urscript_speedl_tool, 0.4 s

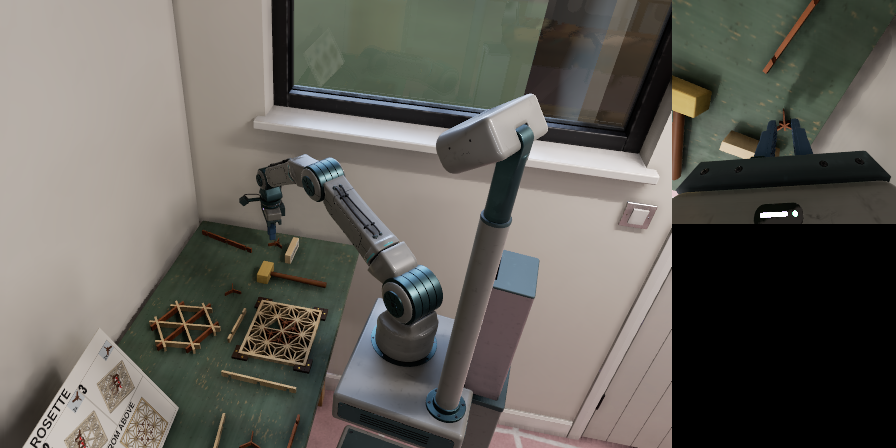R -165 1162 1500, 0 100 -1, -30 1 95, 20. Base. Camera 2064, 3 59 80, 100 -5 0

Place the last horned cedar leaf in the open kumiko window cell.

speedl(in_tool([0.001, 0.003, 0.057, -0.01, 0.02, 0.04]), a=5)
rq_move(208)
set_base([0.000, 0.000, 0.000])
